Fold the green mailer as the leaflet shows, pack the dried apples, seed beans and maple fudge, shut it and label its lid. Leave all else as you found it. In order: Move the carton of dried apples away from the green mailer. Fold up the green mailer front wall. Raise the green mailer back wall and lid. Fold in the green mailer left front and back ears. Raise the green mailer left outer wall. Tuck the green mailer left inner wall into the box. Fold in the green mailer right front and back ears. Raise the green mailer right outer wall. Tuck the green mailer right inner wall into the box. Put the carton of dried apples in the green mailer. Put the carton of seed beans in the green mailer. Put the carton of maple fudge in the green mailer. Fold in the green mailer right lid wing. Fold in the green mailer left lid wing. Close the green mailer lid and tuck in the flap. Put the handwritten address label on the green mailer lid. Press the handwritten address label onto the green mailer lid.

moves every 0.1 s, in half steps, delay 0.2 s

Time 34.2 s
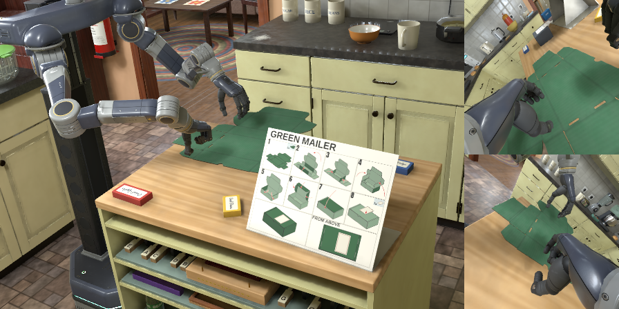C528 R455708658504600508551491585026t516518607i516576607m506543575r490540566l479539560e366660631 L481704708502600497417503556052t515487624i521420626m504420625r488419622l473417610e438690791

R522566526 L500576484501494502500
R510556517 L498562497
R502526508 L498528501
hold
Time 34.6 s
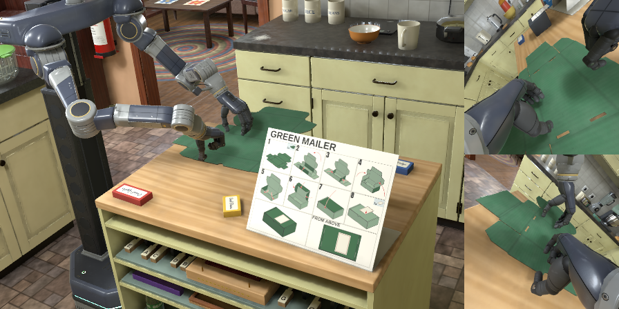C528 R461719663505599509551490585026t516518607i516576607m506543575r490540566l478539560e371664636 L482717703499600500414499552052t515487624i521420626m504420625r488419622l473417610e436691787

hold
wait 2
L498500501
L498502501
L497506502
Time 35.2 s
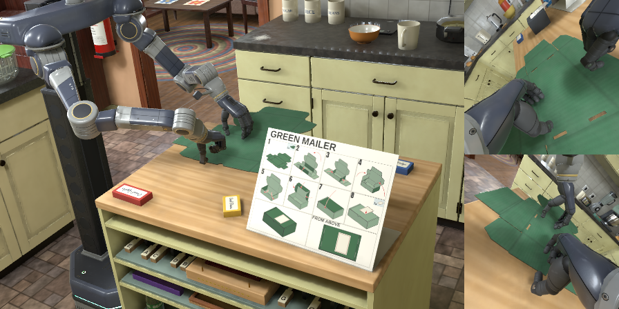C528 R462721664505599509551490585026t516518607i516576607m506543575r490540566l478539559e372666637 L482719703500600500414500552052t515487624i521420626m504420625r488419622l473417610e435693788

L497508502
L497510502
L497510502
L498500501500500500500
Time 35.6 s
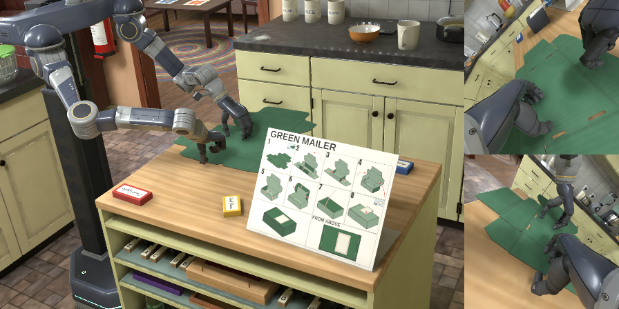C528 R462721664505599509551490585026t516518607i516576607m506543575r490540566l478539559e372666637 L482720703500600499414500552052t515487624i521420625m504420625r488419622l473417610e434694788

hold
hold
hold
hold
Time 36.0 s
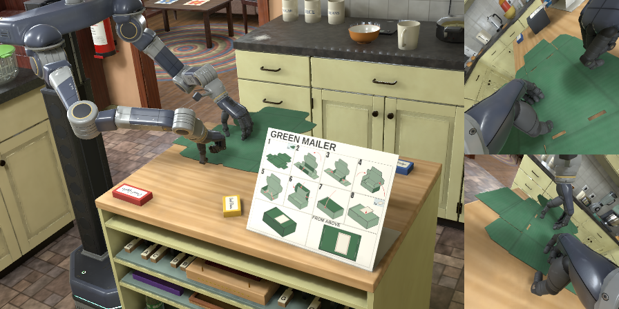C528 R462721663505599509551490585026t516518607i516576607m506543575r490540566l478539559e372666637 L482720703500600499414501552052t515487624i521420625m504420625r488419622l473417610e434694788

Lt500499500
Li500499500
R499504505 L496506500503500501500
R499512510 L493516500504500502500
R500516512 L493520500
R500516507 L494520501
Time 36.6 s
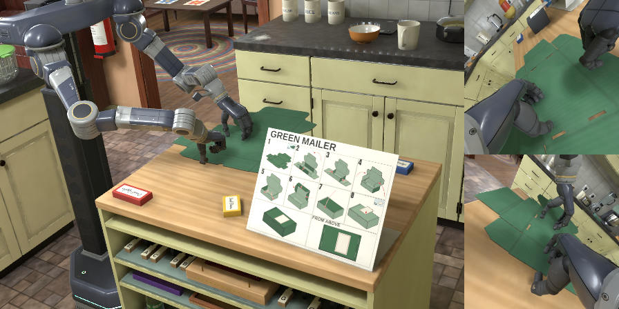C528 R462721664505599509551490585026t516518607i516576607m506543575r490540566l478539559e372666637 L482720703501600500414500552052t515487624i521420625m504419625r488419622l473417610e434694788

R502514503
R503512501 Li501500500
R503508505 Lm500501501
R506506510
